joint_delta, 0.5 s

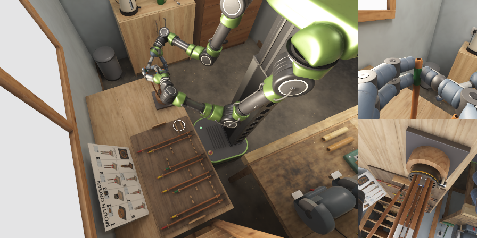R joints 49 6 92 72 -92 134, 464 -378 936, 18 66 -73, -90 -18 -39, 126, tips 0 -75 146, 12 74 147, -12 74 147. L joints -30 11 98 76 -67 33, 543 -224 1125, 59 -80 -16, -80 -60 7, 4, tips 0 11 144, 12 -10 146, -12 -10 147. Torso joints 693. Base. Camera 559 502 1911, -12 -43 -90, -96 28 0

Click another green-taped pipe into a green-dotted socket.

R500500500500500500500t500501500i500500500m500500500 L461479475565508349496t500491497i500508497m500509496 B500500500
